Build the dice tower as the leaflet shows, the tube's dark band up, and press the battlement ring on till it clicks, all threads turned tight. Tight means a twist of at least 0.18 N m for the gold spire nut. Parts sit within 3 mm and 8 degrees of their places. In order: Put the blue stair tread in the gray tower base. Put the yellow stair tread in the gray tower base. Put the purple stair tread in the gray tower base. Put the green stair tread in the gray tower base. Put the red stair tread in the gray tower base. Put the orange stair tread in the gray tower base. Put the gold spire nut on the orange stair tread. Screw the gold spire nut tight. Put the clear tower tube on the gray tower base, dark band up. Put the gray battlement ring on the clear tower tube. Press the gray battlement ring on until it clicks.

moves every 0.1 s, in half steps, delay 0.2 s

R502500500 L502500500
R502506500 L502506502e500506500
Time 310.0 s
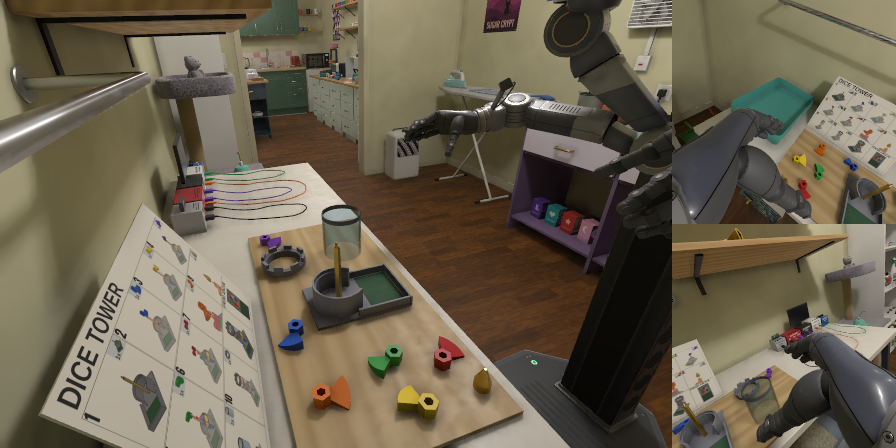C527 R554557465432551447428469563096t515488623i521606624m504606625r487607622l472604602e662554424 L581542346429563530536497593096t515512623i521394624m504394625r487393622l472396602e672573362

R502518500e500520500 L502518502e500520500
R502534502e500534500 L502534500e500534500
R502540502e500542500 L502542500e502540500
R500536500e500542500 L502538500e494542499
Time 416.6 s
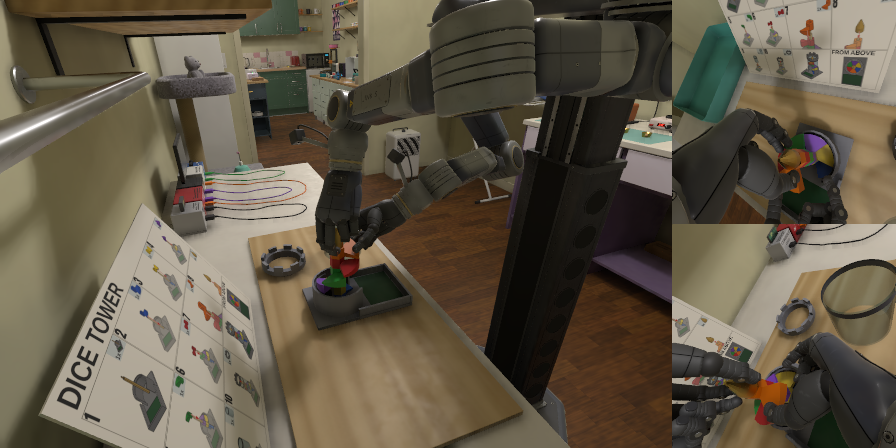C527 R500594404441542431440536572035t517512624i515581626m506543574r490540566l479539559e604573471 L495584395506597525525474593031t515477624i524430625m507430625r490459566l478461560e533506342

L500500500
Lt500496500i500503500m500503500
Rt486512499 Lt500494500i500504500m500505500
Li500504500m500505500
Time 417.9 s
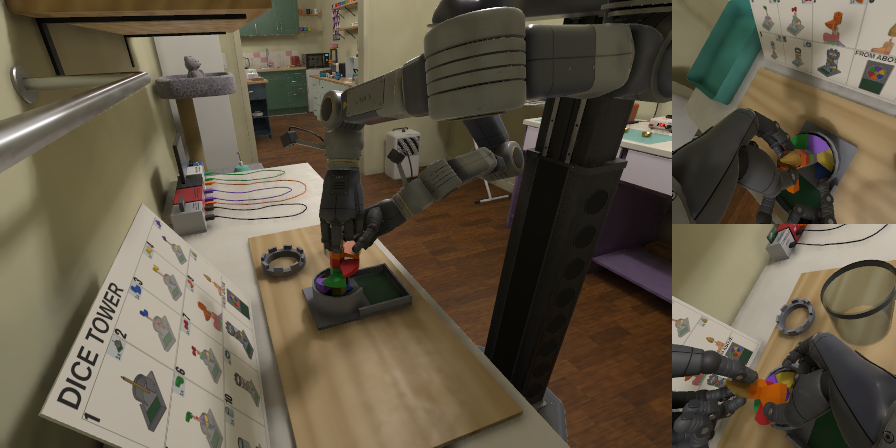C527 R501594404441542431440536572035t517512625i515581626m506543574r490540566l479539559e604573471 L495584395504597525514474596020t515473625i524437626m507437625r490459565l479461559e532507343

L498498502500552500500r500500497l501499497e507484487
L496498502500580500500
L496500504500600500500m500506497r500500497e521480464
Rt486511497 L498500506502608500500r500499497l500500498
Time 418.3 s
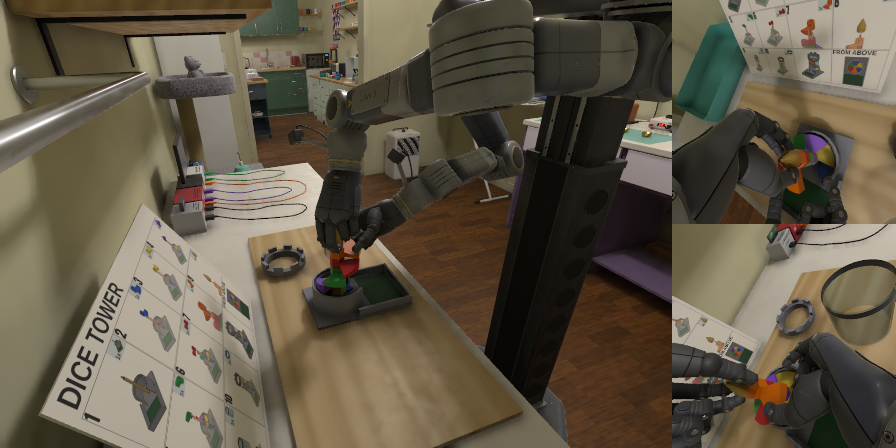C527 R500594404441542431440536572035t517513624i515581626m506543574r490540566l479539559e604573471 L495584395511597523540474588019t516472624i524437625m506438626r490460561l479460556e533506342

L498500506502608500500e530488454
L499500508500608500500t499487497i499507498r500499497l500500498
L501500508500610500500t498486496i499508497m500507497l500499498e527496464
L503500508500604500500t498484495i499509497r500499498e525494470
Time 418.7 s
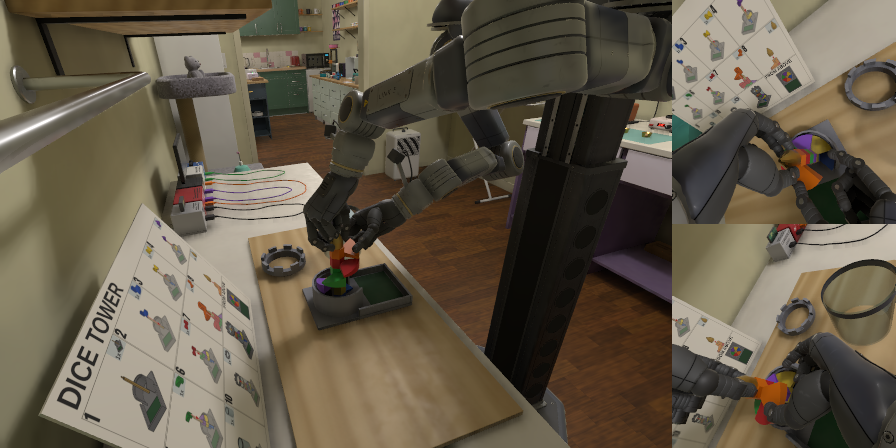C527 R500594404441542431440535572035t517512624i515581626m506543574r490540566l479539559e604573471 L495584395525597509591474532019t517472624i524437625m506438625r490459558l479460553e538503333

Rt486511498 L504500506502598500500t498484495m500508496e518496479
L505500506502596500500r500499499l500499499
L505500506500594500500m500509496r499499499e511522485
L506500504500592500500
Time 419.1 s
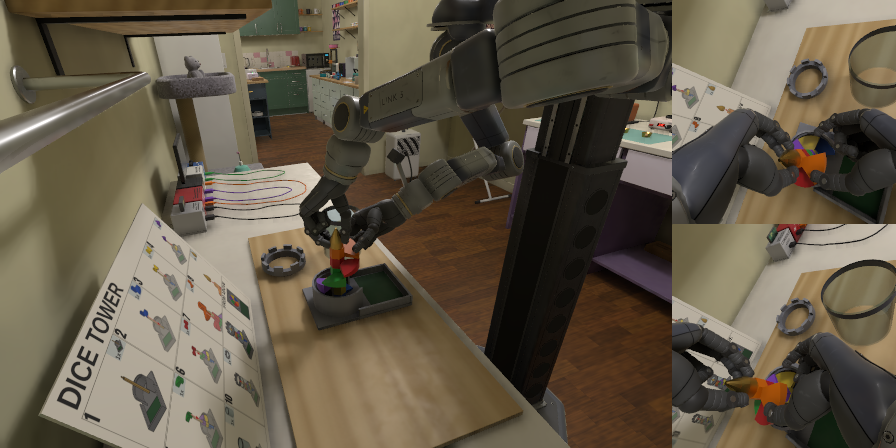C527 R500594404441542431441536572035t516512624i515581626m506543574r490540566l479539559e604573471 L495584396523597489587474459019t516471624i524437625m506437625r490458556l478459551e543501327

L506500504500592498500
Rt486512499 L508500503500596498500e493538507
L508500503500602500500e487532517
L510500501498608500500e480528526
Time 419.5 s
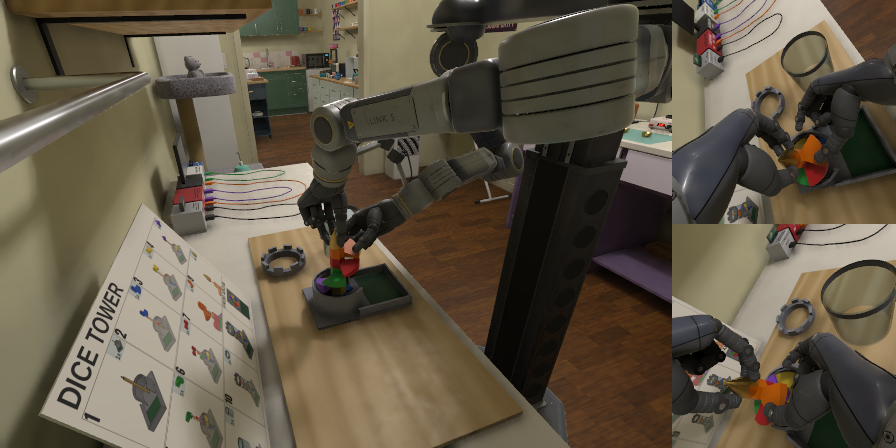C527 R500594404441542431441536572036t516512624i515581626m506543574r490540566l479539559e604574471 L495584396511597477540475412019t516471624i524437625m506437625r489457556l478458551e544509325

L510500499498610498500t499488497i498508498m500508497e471522540
L508500497498610498500t499489497i498507498e471510542
Rt486512497 L508500497500610500500t500487497i498508498e470502544
L506500495498612500500t500485496m500509497e472500546
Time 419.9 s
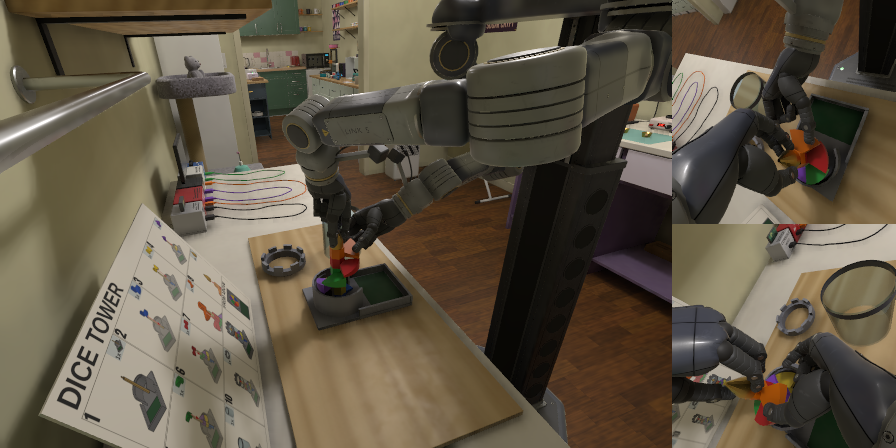C527 R500593404441542431441536572036t516512625i515581626m506543574r490540566l479539559e604573471 L495584397491597476465475410019t515471624i524437625m506437625r489457556l478458551e540515331

L504500494498612500500t500483495i499508497
L503500492498610500500t500486496i500507498m500507497e477482542
L501500492498608500500t500484495m500508496e477470542
L498500494498604500500t500483495i499507498e483476535
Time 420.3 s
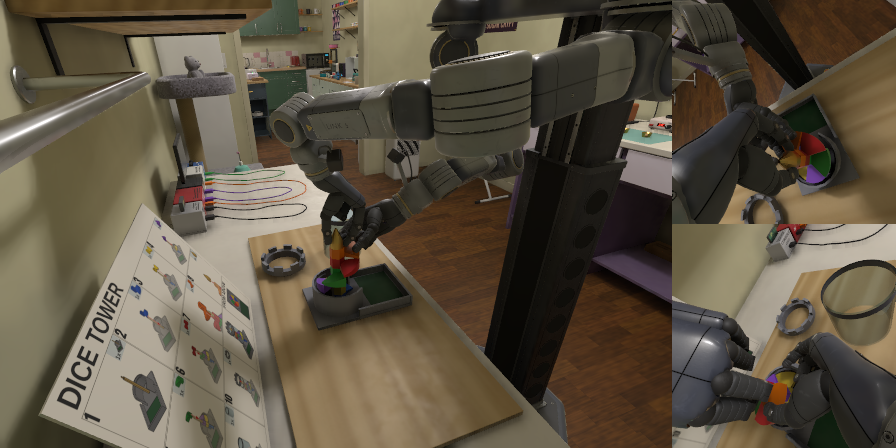C527 R500594404441542431440536572035t517512624i515581626m506543574r490540566l479539559e604573471 L496584396476597492409474466019t515472625i523438625m506438625r489457556l478458551e534515341

R500514502 L498500496500568500500t499486496i499506498m500507497
L500500498500526500500t499489497i499505498m500506498
Lt499487496i499506498m500507497
Lt499485496i499507498
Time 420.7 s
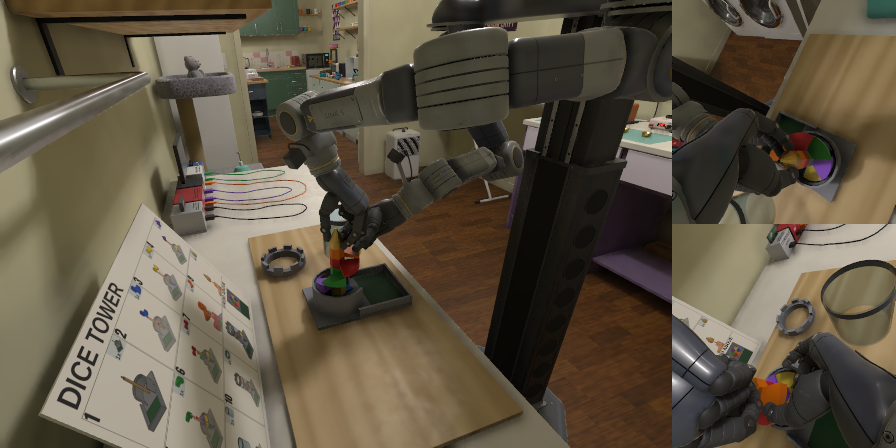C527 R500593404441542431440536572035t517512624i515581626m506543574r490540566l479539559e604573471 L496584396475597507406475524019t515472624i524438625m506438625r489457556l478458551e531511347

Lt499487496i499506498
L500498500500496500500t500495499i500502499m500502499
L500498500500492500500t500501500i500499500m500499500
L500500500500474500500t500502500i500498500m500498500
L502500502500452502500t500503500i500497500m500497500
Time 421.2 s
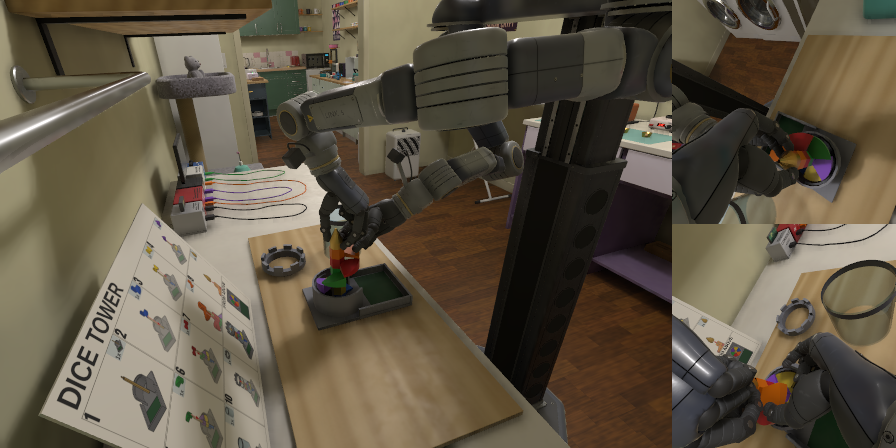C527 R500593404441542431440536572035t517512624i515581626m506543574r490540566l479539559e604573471 L496584396476597506406475524019t515472624i524438625m506438625r489457556l478458551e531511347

L502500504500426502500t500504500i500496500m500496500e508506481
L500500506500404500500t500503500i500495500m500494500r500501502l500501501
L498500506500392500500t500501500r500502506l501502505e519510463
L498500506500390500500r500501505l500501504e523506458
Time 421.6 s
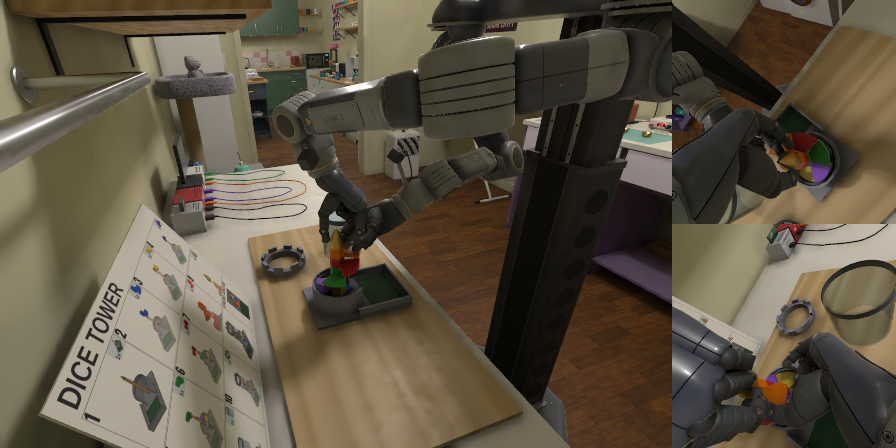C527 R500593404441542431440535572035t517512624i515581626m506543574r490540566l479539559e604573471 L496584396474597497404474490026t515475624i524435625m506435625r489457556l478458551e532512344

Rt487512498 L498500506500392500500i500499500r500499505l500501503e526498456
L498500504502392500500r500501504l501502503
L496498502500390500500r500501505l501502503e532486452
Re498502498 L496498502500390500500
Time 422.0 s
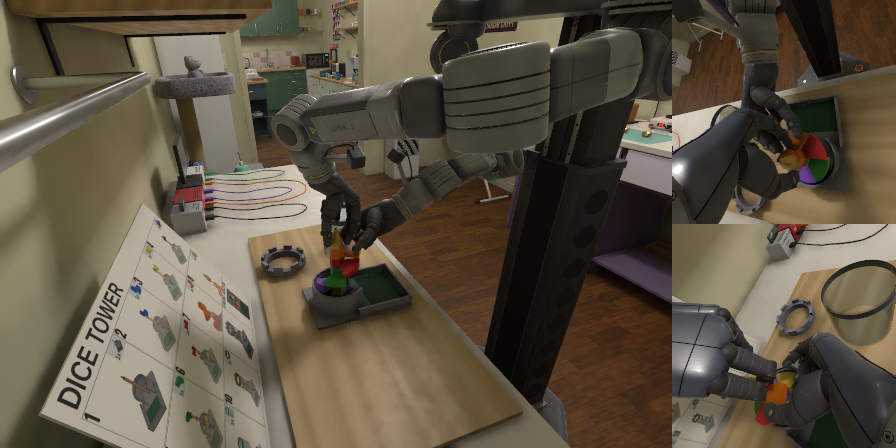C527 R500593404441542431440535572035t516512624i515581626m506543574r490540566l479539559e604573471 L496584396485597479442474423031t515477624i524431625m506430625r490459561l478460555e537513336

L496498502500394500500l501500502
L494500502500400500500
Rt486511498 L496502502500404500500l500499501e511458489
L496498500500408502500l500499501
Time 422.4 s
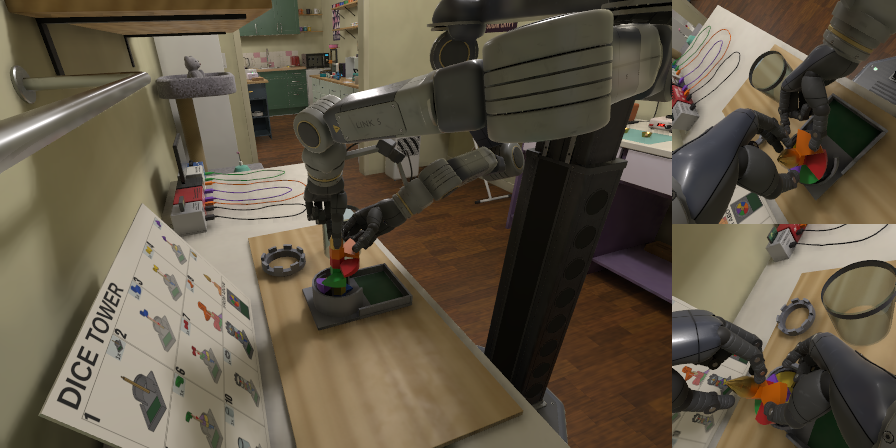C527 R500593404441542431440535572034t516513624i515581626m506543574r490540566l479539559e604573471 L495584396505597474517474405031t515477624i524431625m506430625r490460566l479462558e543508328

L498498498500412500500e497446512
Rt486510498 L498500498502412500500
L498500500500412500500e493500507
L500500498500406500500e492532503
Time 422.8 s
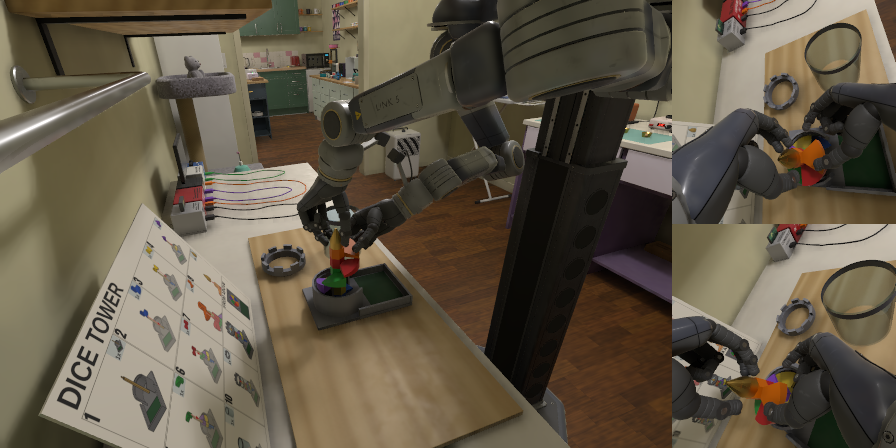C527 R500593404441542431440535572035t516512625i515581626m506543574r490540566l479539559e604573471 L495584396520597483574474438031t515477624i524431625m506430625r490460566l479461559e543498328

L500500496500400500500
Rt487511497 L498500496500394500500
L500500498500392500500e471506540
L502500498500390500500
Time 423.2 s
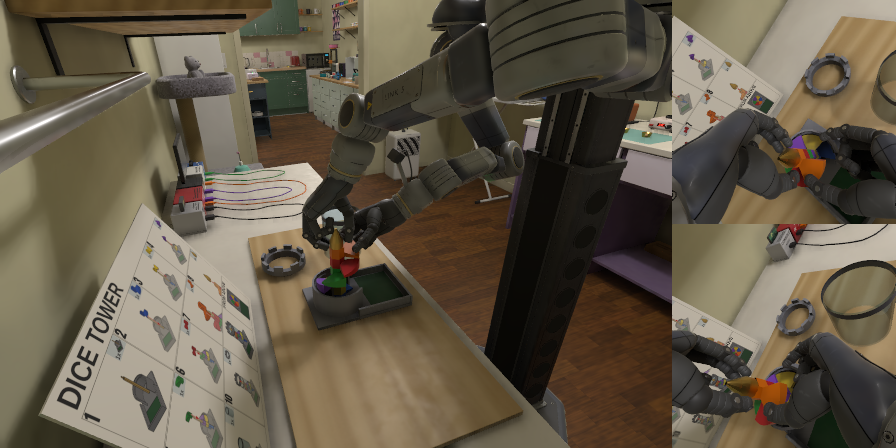C527 R500593404441542431440535572035t516512625i515581626m506543574r490540566l479539559e604573471 L495584396526597500597474501031t515477624i524431625m506430625r490460566l479461560e541500330

L504500496500390500500e472508544
L504500496500390500500
L504498498500390500500e477518542
Rt486510498 L506500500500420498500
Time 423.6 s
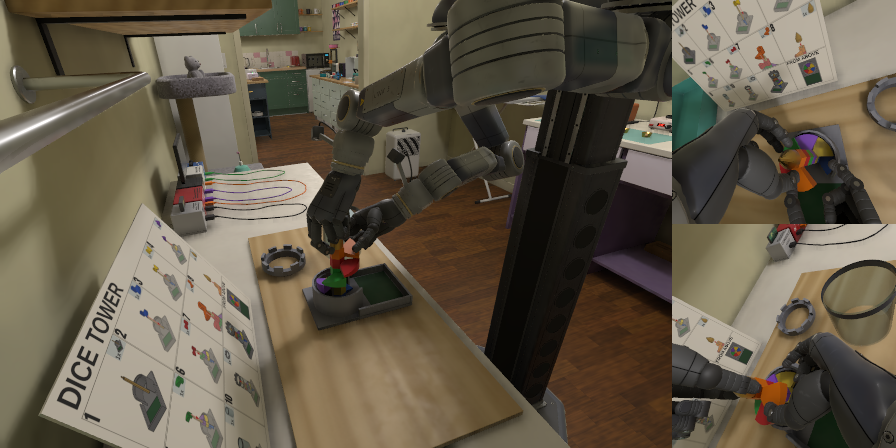C527 R500594404441542431440535572035t517512624i515581626m506543574r490540566l479539559e604573471 L495584395517597520564474572031t515477624i524431625m506430625r490460566l479461560e535502338

L502500502498464500500
hold
L500500500500500500500
Lt500499500m500501500
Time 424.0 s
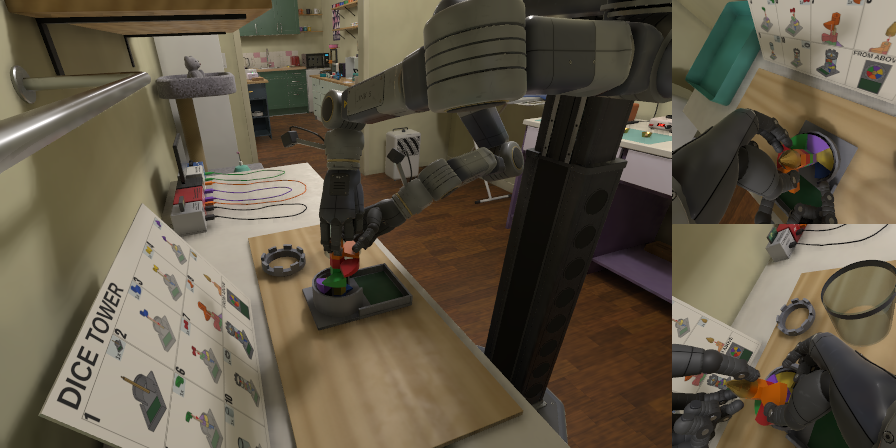C527 R500594404441542431441535572035t516512624i515581626m506543574r490540566l479539559e604573471 L495584395504597525515475596031t515477624i524431625m506430625r490460566l479461560e532505344

Lt500494500i500504500m500505500
Rt486511499
Lt500495500m500505500
Lt501500500i500504500m500505500
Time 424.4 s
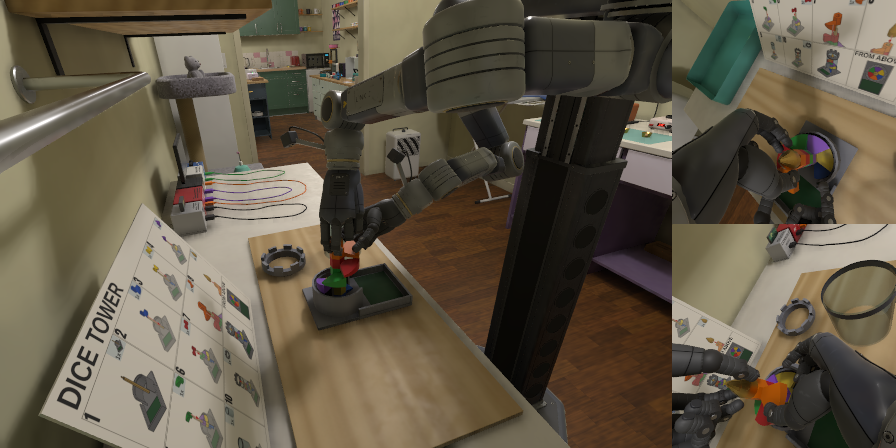C527 R500594404441542431441535572035t516512624i515581626m506543574r490540566l479539559e604573471 L495584395504597525514475596029t515475624i524431625m506431625r490460566l479461560e532505344

Rt487512498 Lt500501500m500505500
Li500504501m500501500
Lt501492498i499502499m500503498
Lt502482495i499505498m500506497r500500497l500500498
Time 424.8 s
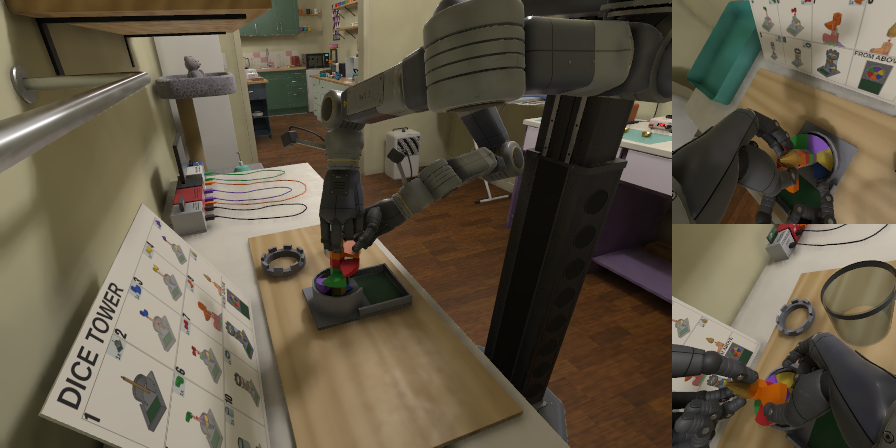C527 R500593404441542431440535572035t516512625i515581626m506543574r490540566l479539559e604573471 L495584395504597525515475596022t515473625i524436625m506437626r490460566l479461560e532505344

L502500502t502475492i498508497m500510496l501500497
Li499509497
L500500500500518500500t502478493m499511496r500500497l501499497
Rt487511498 L498500500500544500500
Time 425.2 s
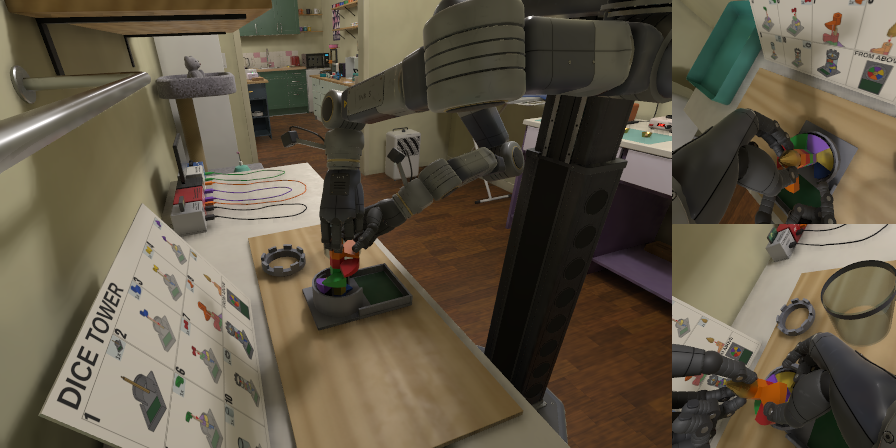C527 R500593404441542431440536572035t517513625i515581626m506543574r490540566l479539559e604573471 L495584395504597525515475596018t515471624i523437625m506437625r490460564l479461557e532505344

L496500502500568500500t501477492i498510497m499512495r500500497l500500498e512488477
Rt487510497 L496500502502588500500t500474490i498512496m500512494r500500497l500500498e519480467
L496500504502596500500t500471489i498514496m500513494l500500498
L498500506500598500500t500470488i498514495m500514494r500499497l500499498e523484466
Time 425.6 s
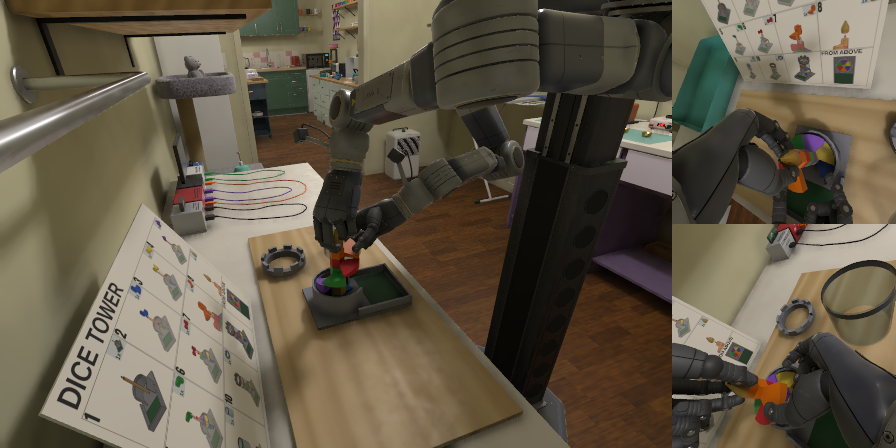C527 R500593404441542431440535572035t517513625i515581626m506543574r490540566l479539559e604573471 L495584395513597522550475583018t517470624i524437625m505438625r490460561l479460555e534504341

L498500506500600500500m500514493l500499498
L500500506500600500500r500499498e527496462
L502500506500600500500
L501500508500600500500e523506470
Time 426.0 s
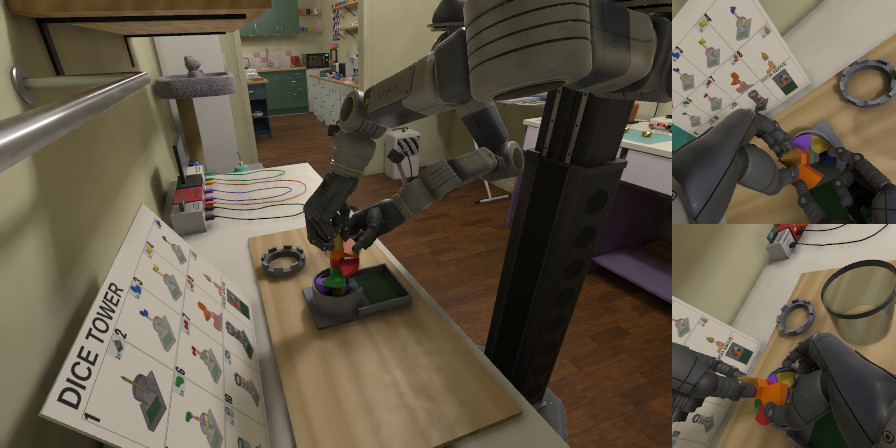C527 R500594404441542431440535572035t517512624i515581626m506543574r490540566l479539559e604573471 L495584396525597507593474527017t517470624i523437625m506438625r490459558l478459552e539501333

L503500508500598500500t499471488r500499499l500499499e520510474
L504500506502594498500e516518479
Rt486511499 L505500506500592498500
L505500506500594500500
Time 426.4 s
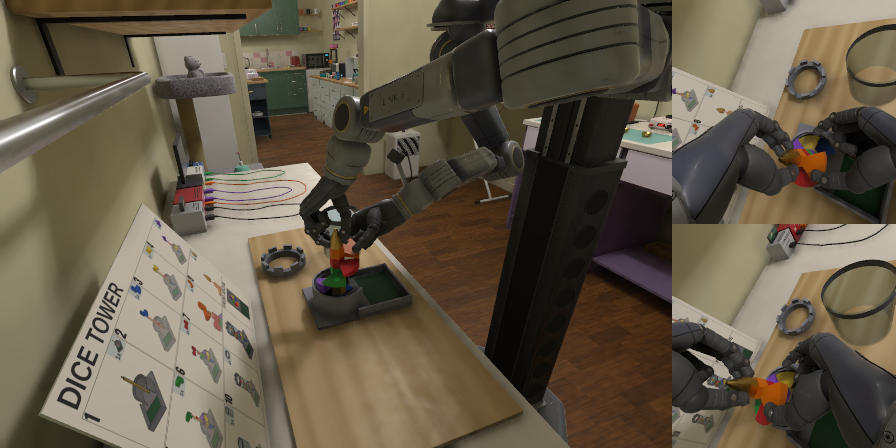C527 R500594404441542431440535572035t517512624i515581626m506543574r490540566l479539559e604573471 L495584396522597488587475457017t517470624i524437625m506437625r490458557l478459551e543501327

L508500505500592500500e500536498
R502516504 L508500503500586498500e496532506
L508500503500578498500t498472489r500499499e487530517
L508500503498570498500e489524515
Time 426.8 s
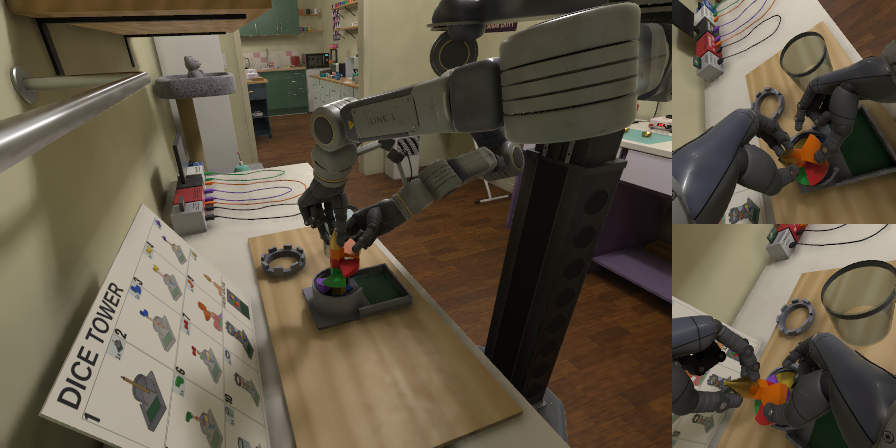C527 R500593404441542431440535572036t516512625i515581626m506543574r490540566l479539559e604573471 L495584396510597477540475412017t517470624i524437625m506437625r490458556l478458551e545508325

Rt487512498 L508500501498562498500e484520521
L506500500498554498500e484512521
L506500500498542498500
L506500500498522500500
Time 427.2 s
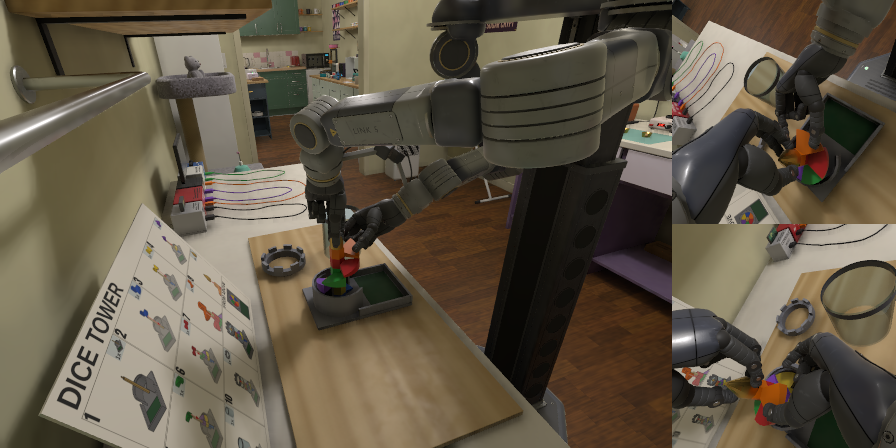C527 R500594404441542431441536572036t517511625i515581626m506543574r490540566l479539559e604573471 L495584396498597475493475403017t516470624i523437625m506437625r490457556l478458551e542514328

Rt486513497
L504500500498502498500t497471488
hold
hold
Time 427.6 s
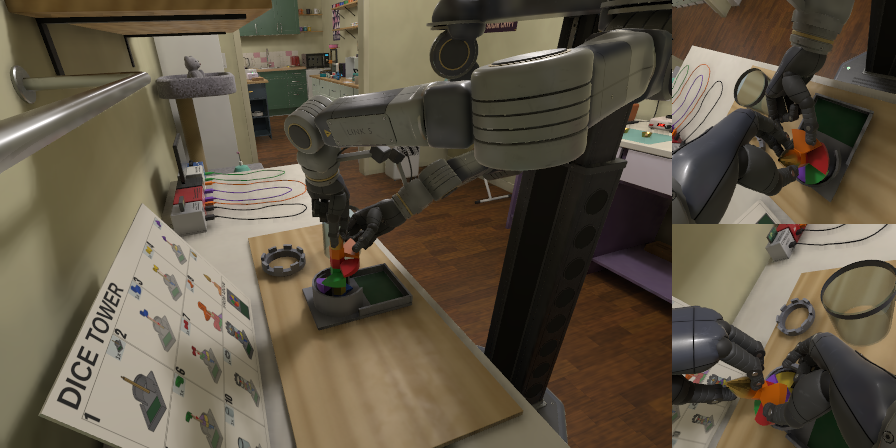C527 R500594404441542431440536572036t517512625i515581626m506543574r490540566l479539559e604572471 L495584397494597476480475405017t516470624i523437625m506437625r490457555l478458551e541515330

L504500498498516500500
L506500498498534500500
L506500498498538500500
L504500498498532498500e487496517
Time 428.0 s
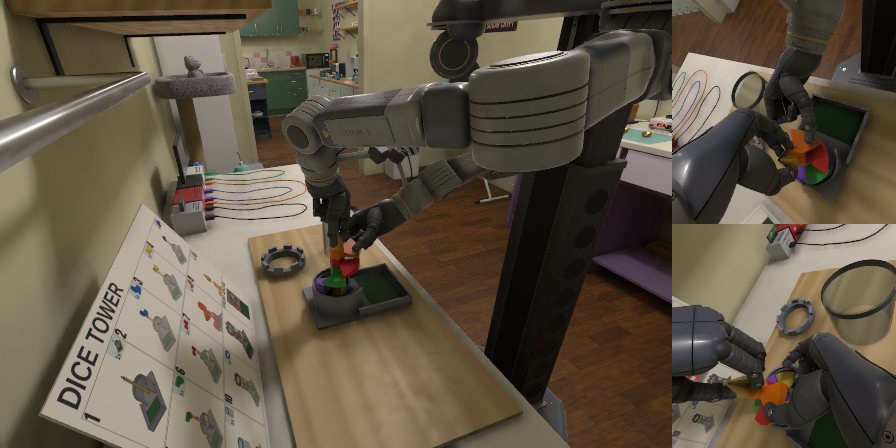C527 R500594404441542431440536572035t517512624i515581626m506543574r490540566l479539559e604572471 L495584396492597477472475407017t515470624i523437625m506437625r490457555l478458551e541515331

L504500500496520498500
hold
hold
L504500498498518500500
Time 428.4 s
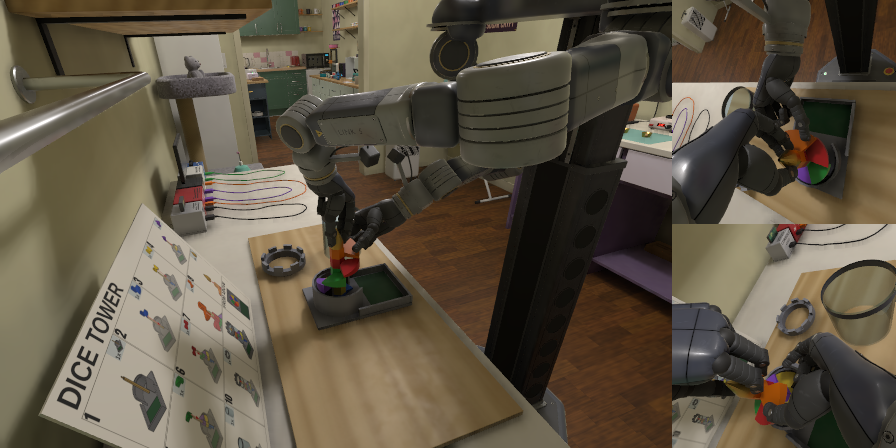C527 R500594404441542431440536572035t517512624i515581626m506543574r490540566l479539559e604573471 L495584397488597478455475414017t515470624i523437625m506437625r490457555l478458551e539515333

L504500498498534500500
L504500498498538500500
L504500498498532500500
L504500498496520500500
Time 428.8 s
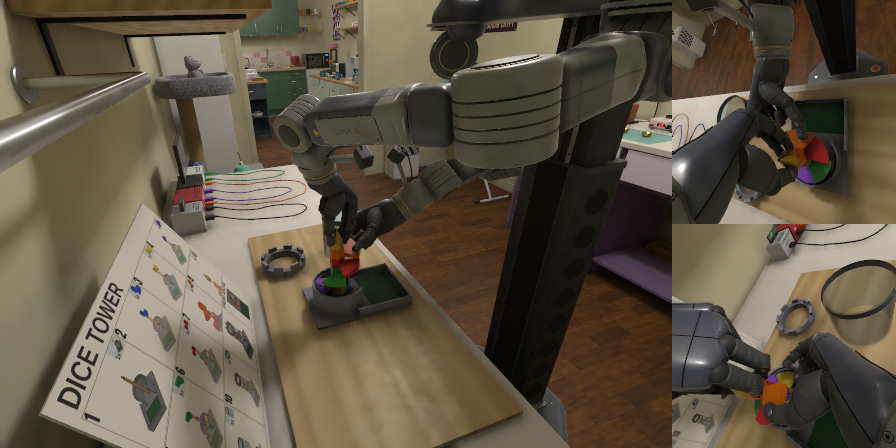C527 R500594404441542431440536572035t517512624i515581626m506543574r490540566l479539559e604573471 L495584397484597481442475422017t515470624i523437625m506437625r490457555l478458551e538516335

hold
hold
L504500498498518500500e493492509
L504500498498534500500
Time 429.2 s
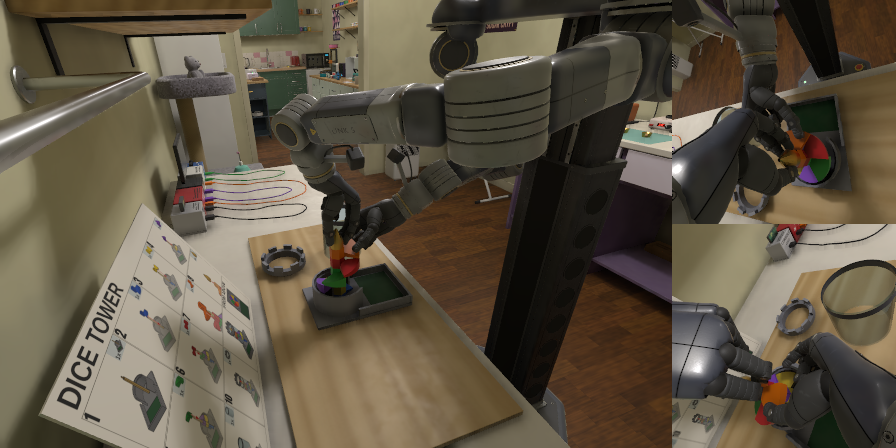C527 R500594404441542431440536572035t517512624i515581626m506543574r490540566l479539559e604573471 L495584397482597482433475430017t515470624i523437625m506437625r490457555l478458551e537516337

L504500496498538500500
L504500496498534500500
L502500498496520500500
hold
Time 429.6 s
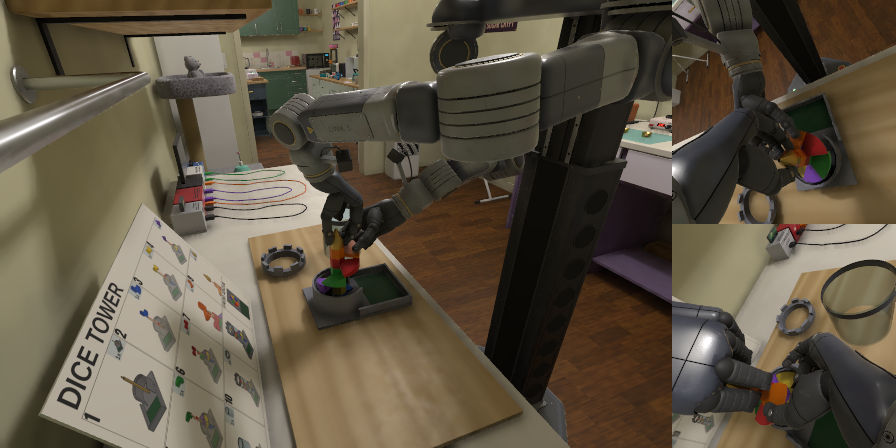C527 R500594404441542431440536572035t517512624i515581626m506543574r490540566l479539559e604573471 L496584396478597487420475446017t515470624i523437625m506437625r490457555l478458551e535516339

hold
L502500498498518500500
Rt486513498 L502500496498534500500e491492515
L502500496498538500500t497472488
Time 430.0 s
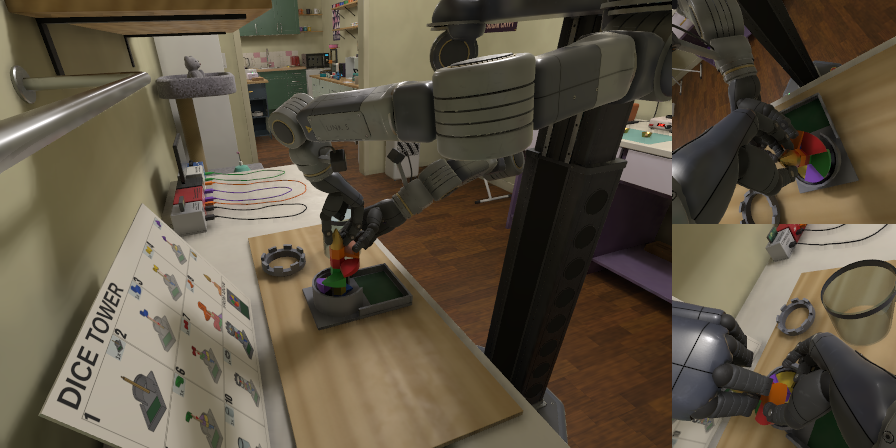C527 R500594404441542431440536572035t517512624i515581626m506543574r490540566l479539559e604573471 L496584396478597488416475452017t515470624i523437625m506437625r490457555l478458551e535516340

L502500496496534500500
L502500498496520500500
hold
L502500498498502502500
